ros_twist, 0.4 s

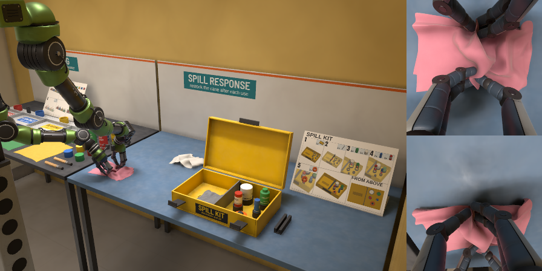R 574 -17 838, -3 0 -100, -1 -100 0, 0, tips 0 -13 145, 12 2 147, -12 6 147. L 482 -16 842, 35 0 -94, -1 -100 0, 0, tips 0 9 143, 12 -4 144, -12 -5 146. Base. Camera -692 -1367 1736, 78 49 -38, 53 -85 -1

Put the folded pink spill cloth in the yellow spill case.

right_twist: {linear: {x: 0.003, y: 0.000, z: 0.042}, angular: {x: 0.00, y: 0.03, z: 0.00}}
right_gripper: {position: 0.000}
right_thumb: {thumb_x: 0.000, thumb_y: 0.000, thumb_z: 0.000}
right_index: {index_x: 0.000, index_y: 0.000, index_z: 0.000}
right_middle: {middle_x: 0.000, middle_y: 0.000, middle_z: 0.000}
left_twist: {linear: {x: -0.003, y: 0.000, z: 0.039}, angular: {x: -0.01, y: 0.04, z: 0.00}}
left_gripper: {position: 0.000}
left_thumb: {thumb_x: 0.000, thumb_y: 0.000, thumb_z: 0.000}
left_index: {index_x: 0.000, index_y: 0.000, index_z: 0.000}
left_middle: {middle_x: 0.000, middle_y: 0.000, middle_z: 0.000}
cmd_vel: {linear: {x: 0.000, y: 0.000}, angular: {z: 0.000}}
